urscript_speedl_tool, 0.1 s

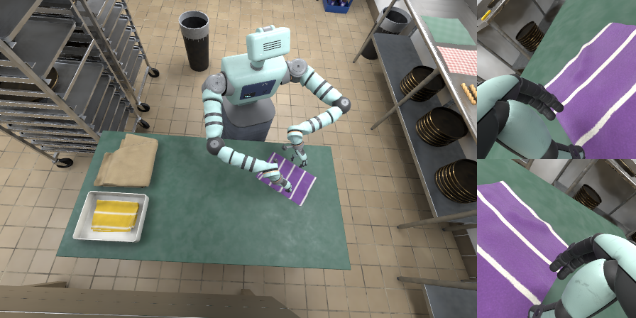R 312 1089 362, 5 99 11, 87 0 -49, 44, tips 13 11 104, 17 68 105, 3 67 105. L 407 1090 505, -8 99 -9, -78 0 63, 44, tips 13 -11 105, 18 -68 106, 3 -68 105. Base. Camera 1147, 6 90 43, 100 -7 0

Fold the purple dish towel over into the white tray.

speedl(in_tool([0.008, 0.019, 0.090, 0.00, 0.00, 0.00]), a=5) # right
rq_move(117) # right
set_thumb([0.000, 0.000, 0.000]) # right
set_index([0.000, 0.000, 0.000]) # right
set_middle([0.000, 0.000, 0.000]) # right
speedl(in_tool([0.002, -0.017, 0.101, 0.00, 0.00, 0.00]), a=5) # left
rq_move(116) # left
set_thumb([0.000, 0.000, 0.000]) # left
set_index([0.000, 0.000, 0.000]) # left
set_middle([0.000, 0.000, 0.000]) # left
set_base([0.000, 0.000, 0.00])
